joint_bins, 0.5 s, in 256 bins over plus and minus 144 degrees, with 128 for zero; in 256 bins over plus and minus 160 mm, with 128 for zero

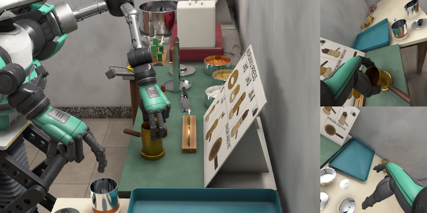R joints -9 72 50 121 78 -90 16, 415 -427 242, 0 0 -100, 100 0 0, 96, tips 15 -12 123, 24 105 124, 6 106 125, -10 40 66, -21 39 60. L joints 116 36 -116 111 84 -36 25, 476 -2 84, -2 0 -100, -59 81 1, 53, tips 13 -12 124, 25 -80 125, 5 -80 124, -10 -41 57, -21 -40 52. Torso joints 222. Camera 792 -1240 803, -20 87 -45, 98 20 -4

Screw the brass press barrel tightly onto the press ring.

128 128 128 128 128 128 128 255 128 128 128 128 128 128 128 128 128 128 128 128 128 128 128 112 121 146 104 159 99 50 102 128 128 128 128 128 128 128 128 128 128 127 127 128 128 128 128
